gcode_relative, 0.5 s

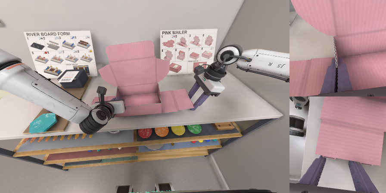R 470 -260 31, 0 18 -98, 100 2 0, 56. L 530 126 25, 86 -7 -51, -2 -99 11, 2. Base. Camera 150 -4 422, 70 -3 -72, -4 -100 0

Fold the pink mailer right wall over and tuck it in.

T1 G91 G1 X-1.2 Y44.6 Z46.7 A0.0 B-10.7 C6.4 S55.9
T2 G91 G1 X0.2 Y-1.1 Z-1.0 A2.2 B0.0 C-0.2 S0.1
